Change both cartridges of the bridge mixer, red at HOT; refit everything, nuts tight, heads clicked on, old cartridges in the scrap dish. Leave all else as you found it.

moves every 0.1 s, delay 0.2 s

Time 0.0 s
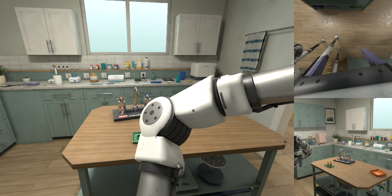C518 R576550267499600500593501536110e509535312 E479518

hold
R500499500
R500495500e500495500
R500491500e500490500
R500487499e500486500
R500483500e500483500
R500478500e500480500
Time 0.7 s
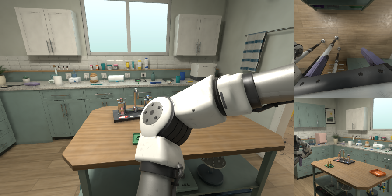C518 R576550267499600500593501536110e509534312 E479518

R500475500e501477499
R500475500e500477499
R500476500e500477499
R500478500e500478500
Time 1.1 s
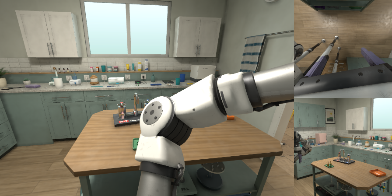C518 R576549267499600500593501536110e510535312 E479518

R500479500e500479500
R500479500e500480500
R500480500e500480500
R500480500e500479500
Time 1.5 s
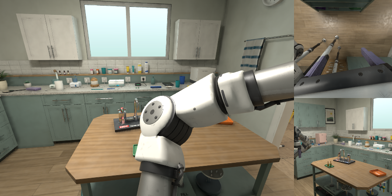C518 R576549267499600500593501535110e510534312 E479518

R500480500e500479501
R500479500e500479500
R500480500e500480500
R500481500e500480500
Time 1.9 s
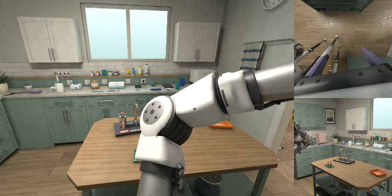C518 R576549267499600500593501536110e510534312 E479518

R500479500e500479500
R500478500e500479500
R500479500e500479500
R500480500e500479500
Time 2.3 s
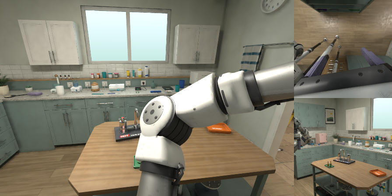C518 R576549267499600500593501536110e510534312 E479518

R500480500e500479500
R500480500e500480500
R500481500e500480500
R500480500e500480500
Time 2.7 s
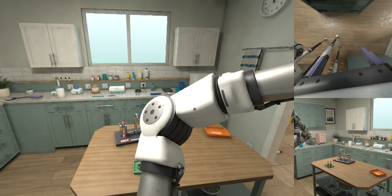C518 R576549267499600500593501536110e510534312 E479518

R500480500e500480500
R500480500e500480500
R500480500e500480500
R500481500e500480501
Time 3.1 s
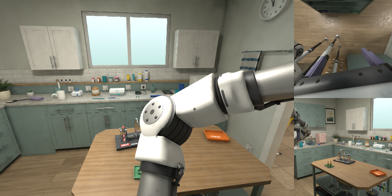C518 R576549267499600500593501536110e510533312 E479518

R500483500e499481502
R500488500e499485502
R500493500e500491501
hold
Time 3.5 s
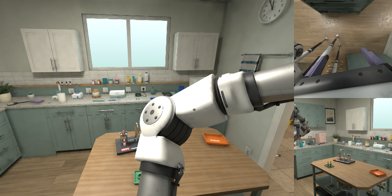C518 R576549267499600500593501535110e510533312 E479518

R500498500
R500499500
hold
hold
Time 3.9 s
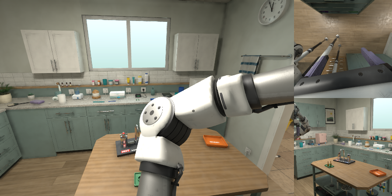C518 R576551267499600500593501536110e509535312 E479518

B501499500
B504495499
B508490498
B512484497
B516479496
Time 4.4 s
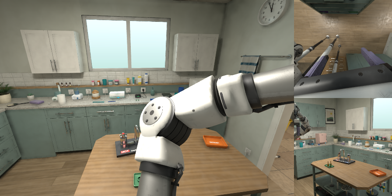C518 R576550267500600500593501536110e509535312 E479518

B519474495
B522470494
B525467493
B528464492
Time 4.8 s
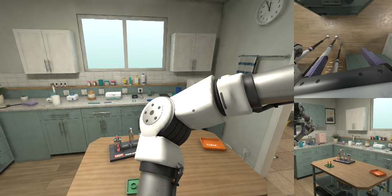C518 R576550267499600500593501536110e508535311 E479518

B530461492
B531458491
B532457491
B532457491
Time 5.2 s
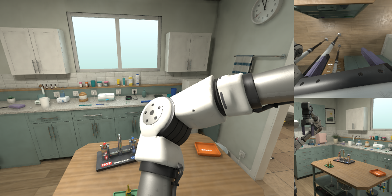C518 R576550267499600500593501536110e510535312 E479518

B532457492
B531458492
B531460492
B529462492
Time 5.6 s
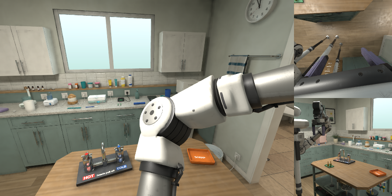C518 R576550267499600500593501536110e508535310 E479518

B527464492
B524468493
B521472494
B518476495
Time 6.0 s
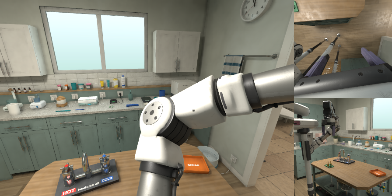C518 R576550267499600500593501536110e508535310 E479518

B515481496
B511486497
B506491498
hold
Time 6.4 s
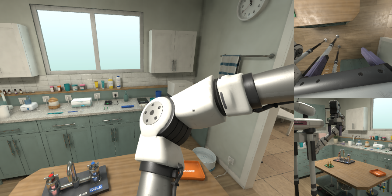C518 R576550267499600499593501536110e509535311 E479518

hold
hold
hold
hold
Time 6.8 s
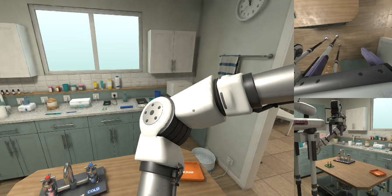C518 R576550267499600500593501536110e510535313 E479518

hold
hold
E501502
E511519
E528548
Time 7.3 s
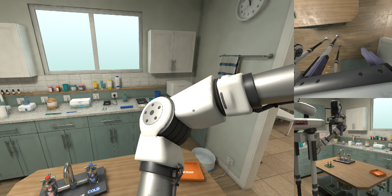C518 R576550267499600500593501536110e509535312 E479518

E546578
E556595
E553589
E537562
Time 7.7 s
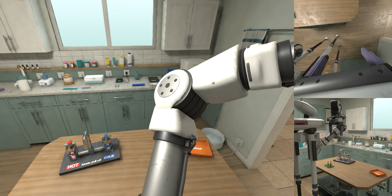C530 R580545257499600500597501524110e520530311 E486530

hold
hold
hold
hold
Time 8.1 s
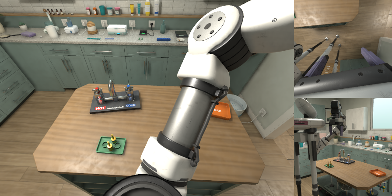C545 R584539247499600500600501508110e533524309 E495545

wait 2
R496503508500497500460
R491508517500495500460
R484513529500494500460
R479517538500494500500
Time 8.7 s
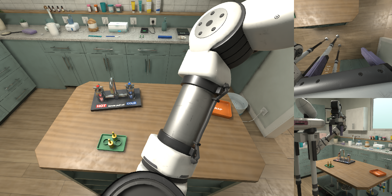C546 R584540248499600500600501510110e532524310 E496546

R476519544500494500460
R474520545500494500468e455521525
R473521545500494500500e450518520
R472521544501494501500e449519517
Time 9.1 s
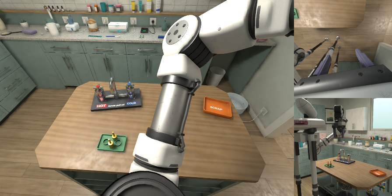C546 R576547263500600500598500518070e520532321 E496546

R471520544501494501500e449519512
R471520544500494500500e443514505
R471521544500494500500e435505496
R471521543500494501500e433496486
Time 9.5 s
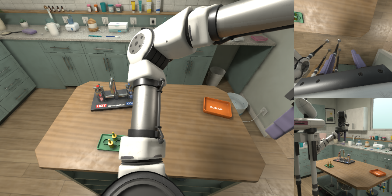C546 R564556282499600500596501527053e498540328 E496546

R471521543500494501500e440499483
R470520543501494500500e447502481
R470520543501494500500e454507483
R469520542500494500500e458505481
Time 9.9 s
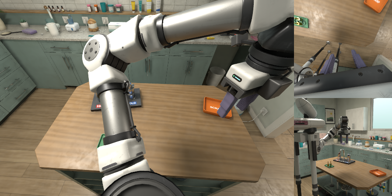C546 R551565302499600499593501536053e470542324 E496546

R469521542500494500500e464511484
R469521541501494500500e468508482
R469521541501494500500e472504481
R468520542501493500500e476508485
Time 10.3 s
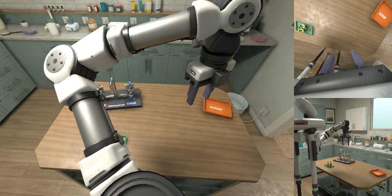C546 R538574321500600499590501544053e452546317 E496546

R468520541500494500500e481513490
R468520541500494500500e483503486
R467520541501494500500e486501487
R466520540501494501500e488508492
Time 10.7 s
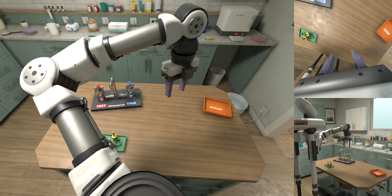C546 R524583339500600499585501552053e441550310 E496546

R467521540500494500500
R466521540500494500500
R466521540501494500500
R466520539501494500500
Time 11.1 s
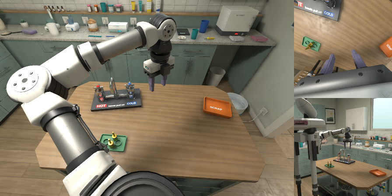C546 R510592356500600499580501560053e435553307 E496546

R465520539501494500500
R465521539500494501500
R465521538500494501500
R465520537501494500500
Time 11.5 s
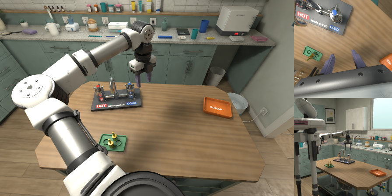C546 R495601373500600499574500567053e434559307 E496546

R466519535501494500500
R471516530501494500500
R479512522500494500500
R487507515500494500500
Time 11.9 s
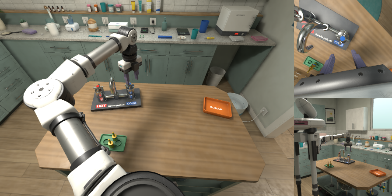C546 R479610389500600499568501573053e435564310 E496546

R494504507501496501500
R499501502
hold
hold
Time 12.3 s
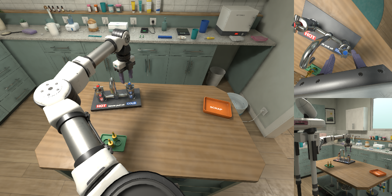C546 R472614396500600499562501578053e437566312 E496546

hold
R506511500
R510522499
R508527499
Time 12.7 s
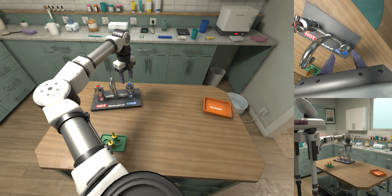C546 R472614396499600500562501579053e437566312 E496546

R503525500500499499500
R501516500
R500506500500500500500
R500500500
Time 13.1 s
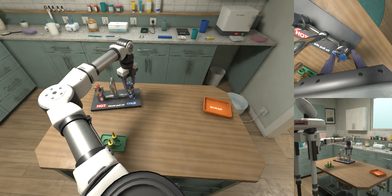C546 R475625396500600499561501579053e437571313 E496546

R500499500500500500472
hold
hold
hold
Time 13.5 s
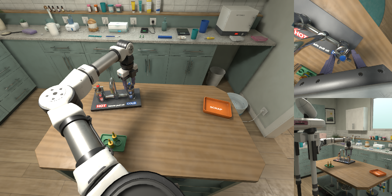C546 R475626396500600499561501579053e437571313 E496546

hold
hold
hold
hold
